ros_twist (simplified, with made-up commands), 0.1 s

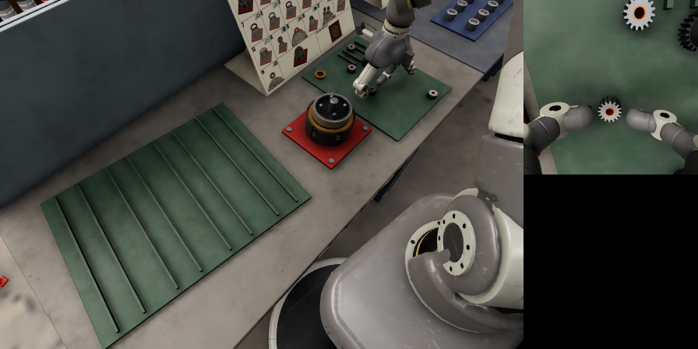R 480 -364 27, 0 0 -100, 2 -100 0, 33, tips 0 -30 158, 30 125 157, 0 27 160, -30 125 157. Base. Camera 137 269 670, 41 -29 -86, -60 -80 -2

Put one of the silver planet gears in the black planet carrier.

twist: {linear: {x: 0.000, y: 0.000, z: 0.000}, angular: {x: 0.00, y: 0.00, z: 0.00}}
gripper: {position: 0.033}
thumb: {thumb_x: 0.000, thumb_y: 0.000, thumb_z: 0.000}
index: {index_x: 0.000, index_y: 0.000, index_z: 0.000}
middle: {middle_x: 0.000, middle_y: 0.000, middle_z: 0.000}
ring: {ring_x: 0.000, ring_y: 0.000, ring_z: 0.000}
cmd_vel: {linear: {x: 0.000, y: 0.000}, angular: {z: 0.00}}
